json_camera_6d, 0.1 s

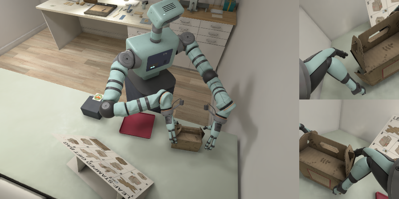R 144 177 869, 46 65 60, -22 74 -63, 81, tips 12 -18 99, 18 96 100, 3 96 102. L 294 204 861, -31 60 74, 11 -75 65, 81, tips 13 18 99, 17 -95 102, 3 -97 101. Base. Camera 872, 2 -65 -76
{"right": {"position": [0.144, 0.177, 0.869], "rotation": [0.860, -0.161, -0.484, -0.218, 0.741, -0.635], "gripper": 0.081, "thumb": [0.012, -0.018, 0.099], "index": [0.018, 0.096, 0.100], "middle": [0.003, 0.096, 0.102]}, "left": {"position": [0.294, 0.204, 0.861], "rotation": [-0.945, -0.283, -0.165, 0.111, -0.752, 0.650], "gripper": 0.081, "thumb": [0.013, 0.018, 0.099], "index": [0.017, -0.095, 0.102], "middle": [0.003, -0.097, 0.101]}, "base": [0.000, 0.000, 0.000]}

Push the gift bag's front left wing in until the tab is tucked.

{"right": {"position": [0.145, 0.177, 0.868], "rotation": [0.855, -0.171, -0.490, -0.218, 0.739, -0.638], "gripper": 0.081, "thumb": [0.013, -0.017, 0.100], "index": [0.018, 0.096, 0.100], "middle": [0.003, 0.096, 0.101]}, "left": {"position": [0.295, 0.204, 0.862], "rotation": [-0.945, -0.283, -0.166, 0.111, -0.752, 0.649], "gripper": 0.081, "thumb": [0.013, 0.019, 0.099], "index": [0.018, -0.098, 0.099], "middle": [0.003, -0.097, 0.101]}, "base": [0.000, 0.000, 0.000]}
